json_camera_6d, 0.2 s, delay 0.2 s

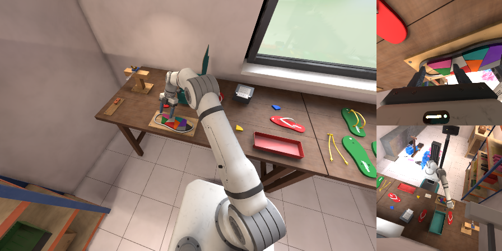R -144 -76 859, -25 83 49, 82 45 -34, 70. Base. Camera 685, 0 -60 -80
{"arm": {"position": [-0.144, -0.076, 0.859], "rotation": [0.507, -0.315, 0.802, 0.824, 0.452, -0.343], "gripper": 0.070}, "base": [0.000, 0.000, 0.000]}

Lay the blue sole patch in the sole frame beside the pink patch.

{"arm": {"position": [-0.111, -0.087, 0.826], "rotation": [0.481, -0.457, 0.748, 0.835, 0.500, -0.231], "gripper": 0.055}, "base": [0.000, 0.000, 0.000]}
